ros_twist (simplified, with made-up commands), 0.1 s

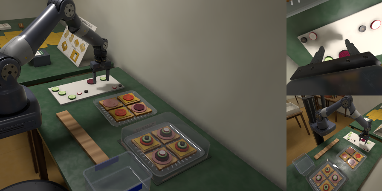R 587 224 860, 0 -1 -100, -100 3 0, 70. Base. Camera -27 -1044 1599, 51 69 -51, 83 -56 6

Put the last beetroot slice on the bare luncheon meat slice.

twist: {linear: {x: -0.060, y: 0.189, z: 0.001}, angular: {x: 0.00, y: 0.00, z: 0.00}}
gripper: {position: 0.070}
cmd_vel: {linear: {x: 0.000, y: 0.000}, angular: {z: 0.00}}
